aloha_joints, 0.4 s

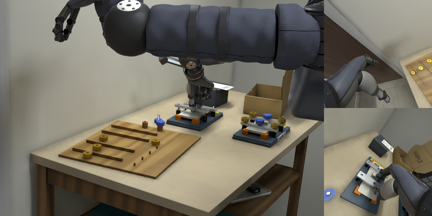R joints 38 64 -53 83 35 -93 118, 471 -568 59, 0 -4 -100, -16 -99 4, 14, tips 15 32 124, 24 61 125, 7 61 125, -10 43 56, -22 41 51. L joints 86 13 -67 86 49 -97 62, 611 -3 358, 0 0 -100, -100 0 0, 96, tips 15 12 123, 21 -106 124, 4 -106 125, -13 -107 122, -28 -104 102. Torso joints 751. Base. Camera 72 1142 578, 28 -92 -29, -95 -30 6
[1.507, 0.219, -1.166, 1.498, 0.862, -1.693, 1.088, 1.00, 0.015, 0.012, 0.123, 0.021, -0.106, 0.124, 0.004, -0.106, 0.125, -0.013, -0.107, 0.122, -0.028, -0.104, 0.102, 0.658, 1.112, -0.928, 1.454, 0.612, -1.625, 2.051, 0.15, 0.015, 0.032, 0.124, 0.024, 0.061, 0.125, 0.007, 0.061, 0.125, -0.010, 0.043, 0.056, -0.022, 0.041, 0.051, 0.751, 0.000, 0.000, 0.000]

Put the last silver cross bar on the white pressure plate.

[1.508, 0.217, -1.167, 1.495, 0.861, -1.693, 1.088, 1.00, 0.015, 0.012, 0.123, 0.021, -0.106, 0.124, 0.004, -0.106, 0.125, -0.013, -0.107, 0.122, -0.028, -0.104, 0.102, 0.650, 1.101, -0.931, 1.436, 0.604, -1.610, 2.053, 0.00, 0.018, 0.056, 0.114, 0.022, 0.050, 0.121, 0.005, 0.050, 0.119, -0.011, 0.044, 0.055, -0.021, 0.041, 0.051, 0.751, 0.000, 0.000, 0.000]
